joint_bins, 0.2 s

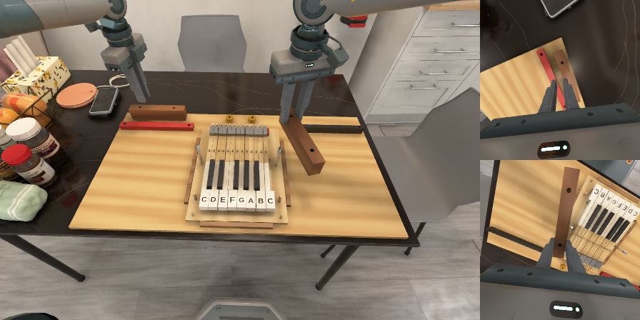R joints 117 26 -115 103 -70 73 52, 587 -111 178, 1 0 -100, -29 96 -1, 28. L joints 104 36 -114 69 106 -79 107, 735 332 121, 0 -1 -100, 98 -22 0, 16. Torso joints 596. Base. Head 2 51. Camera 132 3 565, 62 2 -78, 4 -100 0

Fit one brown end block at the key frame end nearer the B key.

132 125 126 138 129 123 164 0 122 127 128 113 127 130 137 33 128 128 128 128 128 128
